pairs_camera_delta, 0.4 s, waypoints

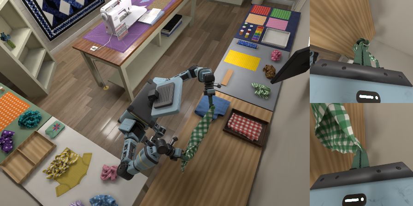R 202 369 1147, 78 49 40, 57 -26 -78, 2. L 433 13 1347, 12 99 11, 0 11 -99, 2. Base. Camera 1576, -8 -56 -82

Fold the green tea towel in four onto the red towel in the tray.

R: position x=-5 y=+1 z=-7 rotation rx=-2.6 ry=-0.4 rz=+1.2 grip=+2 | L: position x=+2 y=+3 z=+11 rotation rx=+0.3 ry=+0.0 rz=-0.1 grip=-2 | base forward=+0 left=+0 turn_left=+0.0
